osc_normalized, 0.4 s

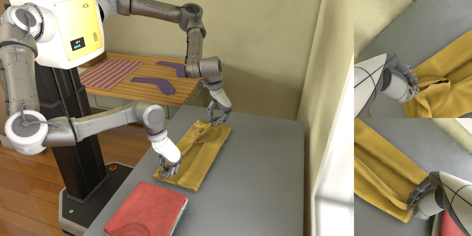R 580 -216 45, -39 0 -92, 92 0 -39, 0, tips 18 46 133, 25 60 135, 6 59 135, -11 55 131. L 653 90 80, -41 0 -91, -91 0 41, 0, tips 18 -45 132, 25 -59 135, 6 -59 134, -11 -56 132. Base. Camera 964 -834 700, -39 76 -53, 90 43 -5

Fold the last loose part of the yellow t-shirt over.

[0.015, -0.001, -0.052, 0.001, 0.034, 0.001, 1.00, 0.000, 0.000, 0.000, 0.000, 0.000, 0.000, 0.000, 0.000, 0.000, 0.000, 0.000, 0.000, 0.050, -0.002, -0.144, 0.000, 0.022, -0.001, 1.00, 0.000, 0.000, 0.000, 0.000, 0.000, 0.000, 0.000, 0.000, 0.000, 0.000, 0.000, 0.000, 0.000, 0.000, 0.000]
